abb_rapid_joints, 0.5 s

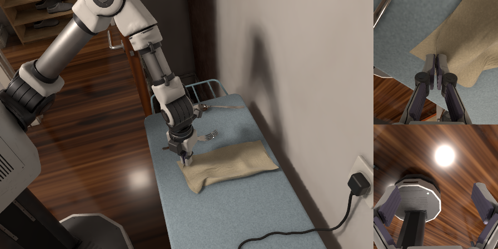R joints 117 0 68 0 -49 0, 679 -247 899, 0 0 -100, 0 -100 0, 96. L joints 142 31 116 -50 -32 114, 471 386 918, 0 -1 -100, 100 -2 0, 2. Torso joints 646. Camera 840 -56 1701, -42 53 -74, 85 51 -11
T_ROB_R: MoveAbsJ [116.9,0.0,67.7,0.0,-49.1,0.0], vmax, fine, tool0;
T_ROB_R: g_MoveTo 96.0;
T_ROB_L: MoveAbsJ [142.1,31.2,116.0,-50.0,-31.6,113.5], vmax, fine, tool0;
T_ROB_L: g_MoveTo 2.0;
Set_torso [646.4];

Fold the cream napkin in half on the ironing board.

T_ROB_R: MoveAbsJ [117.0,0.0,67.8,0.0,-49.0,0.0], vmax, fine, tool0;
T_ROB_L: MoveAbsJ [140.7,32.3,117.8,-55.0,-30.2,119.1], vmax, fine, tool0;
T_ROB_L: g_MoveTo 4.1;
